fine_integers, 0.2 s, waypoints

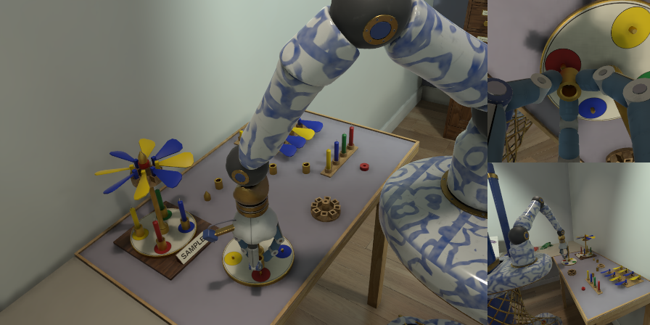R 357 311 54, 3 -3 -100, 59 -80 5, 14, tips 0 -15 145, 14 7 145, -12 7 145. Base. Camera -123 721 761, 62 -52 -59, -69 -71 -10
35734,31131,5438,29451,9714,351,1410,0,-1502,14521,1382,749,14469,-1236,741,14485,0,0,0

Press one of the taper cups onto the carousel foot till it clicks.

35708,31201,5416,29449,9668,336,0,0,368,13464,-987,-536,12836,1090,-658,12777,0,0,-1
